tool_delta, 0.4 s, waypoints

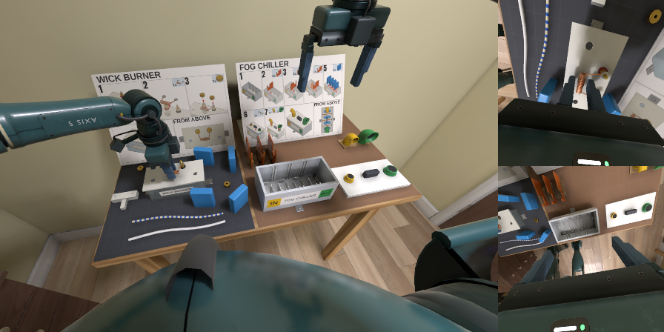R 166 180 395, 0 100 -1, 98 0 21, 110. L -227 432 371, 0 100 -1, -20 1 98, 22. Base. Camera 525, 0 74 67, 100 0 0

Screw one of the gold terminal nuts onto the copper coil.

R500500500 L500500492500500495500
